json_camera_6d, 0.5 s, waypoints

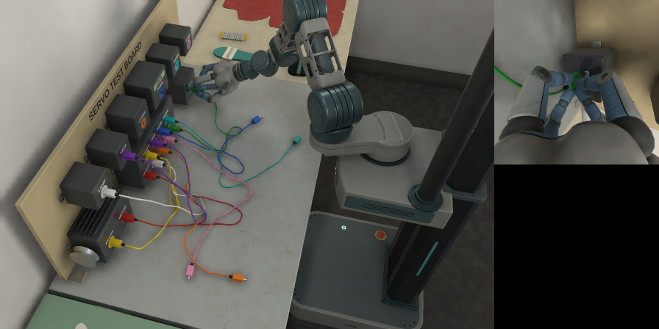R -165 -265 1604, -84 19 51, -15 -98 12, 12, tips 0 -22 155, 10 0 151, 0 9 150, -18 0 155. Base. Camera 1932, 1 -65 -76
{"arm": {"position": [-0.165, -0.265, 1.604], "rotation": [-0.522, -0.023, -0.853, -0.150, -0.982, 0.118], "gripper": 0.012, "thumb": [0.000, -0.022, 0.155], "index": [0.010, 0.000, 0.151], "middle": [0.000, 0.009, 0.150], "ring": [-0.018, 0.000, 0.155]}, "base": [0.000, 0.000, 0.000]}

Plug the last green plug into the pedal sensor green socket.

{"arm": {"position": [-0.171, -0.267, 1.605], "rotation": [-0.517, -0.051, -0.854, -0.136, -0.981, 0.140], "gripper": 0.000, "thumb": [0.000, -0.004, 0.146], "index": [-0.005, 0.000, 0.141], "middle": [0.000, -0.006, 0.140], "ring": [0.007, -0.003, 0.139]}, "base": [0.000, 0.000, 0.000]}
